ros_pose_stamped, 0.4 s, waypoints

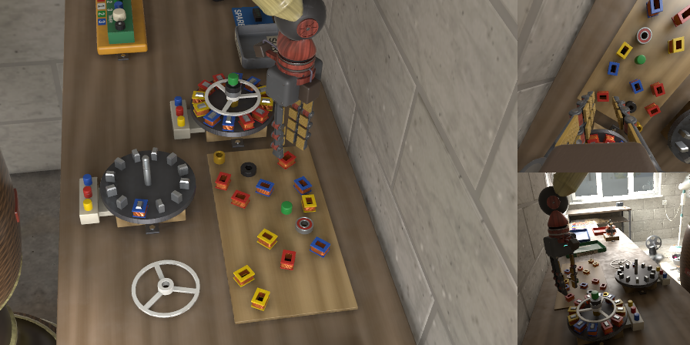R 699 -1 64, 0 0 -100, -87 -50 0, 37. Camera 356 -916 984, 21 66 -72, 96 -26 4
pose: {position: {x: 0.6986, y: -0.0015, z: 0.0642}, orientation: {x: 0.865, y: -0.502, z: 0.000, w: 0.000}}
gripper: {position: 0.0366}

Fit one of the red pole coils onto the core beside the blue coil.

pose: {position: {x: 0.6996, y: -0.0004, z: 0.0419}, orientation: {x: 0.865, y: -0.502, z: 0.000, w: 0.000}}
